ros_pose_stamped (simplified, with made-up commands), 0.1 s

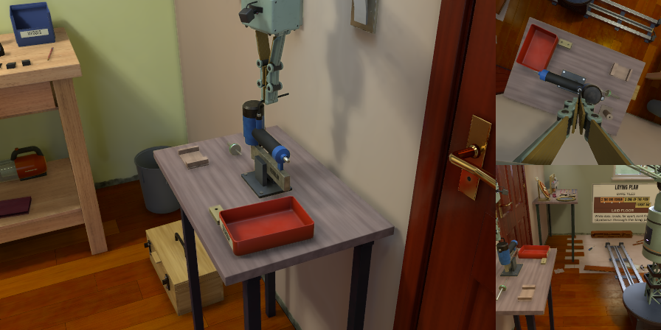R 1018 384 222, -1 2 -100, -22 97 2, 3. Base. Camera 538 -681 672, 32 81 -48, 92 -38 -3
pose: {position: {x: 1.0181, y: 0.3840, z: 0.2221}, orientation: {x: 0.113, y: -0.994, z: -0.010, w: 0.005}}
gripper: {position: 0.0029}
base: {forward: 0.0000, left: 0.0000, turn_left: 0.000}

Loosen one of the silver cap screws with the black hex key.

pose: {position: {x: 1.0150, y: 0.3926, z: 0.2211}, orientation: {x: 0.252, y: -0.968, z: -0.014, w: 0.006}}
gripper: {position: 0.0000}
